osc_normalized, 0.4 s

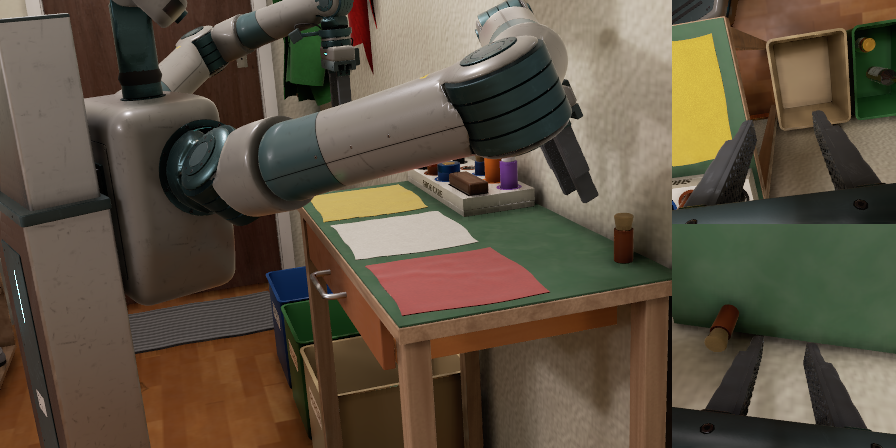R 527 -440 873, 38 -14 -92, 35 93 1, 43. L 571 230 908, 0 0 -100, 36 93 0, 60. Base. Camera -380 -1206 1176, 51 81 -27, 83 -55 -9

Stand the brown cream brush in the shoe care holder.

[-0.041, -0.382, -0.032, 0.000, 0.000, 0.000, 0.33, 0.000, -0.002, 0.001, 0.000, 0.000, 0.000, 0.07, 0.000, 0.000, 0.000]
